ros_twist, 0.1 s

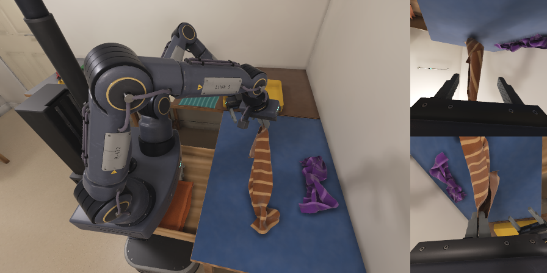R 498 117 1125, 35 27 -90, -88 42 -22, 2. L 438 303 984, 35 -89 -30, 93 37 0, 77. Base. Camera 382 -400 1589, -13 68 -72, 99 14 -5

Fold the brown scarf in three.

right_twist: {linear: {x: 0.000, y: 0.000, z: 0.000}, angular: {x: 0.00, y: 0.00, z: 0.00}}
right_gripper: {position: 0.000}
left_twist: {linear: {x: 0.000, y: 0.000, z: 0.000}, angular: {x: 0.00, y: 0.00, z: 0.00}}
left_gripper: {position: 0.077}
cmd_vel: {linear: {x: 0.000, y: 0.000}, angular: {z: 0.00}}
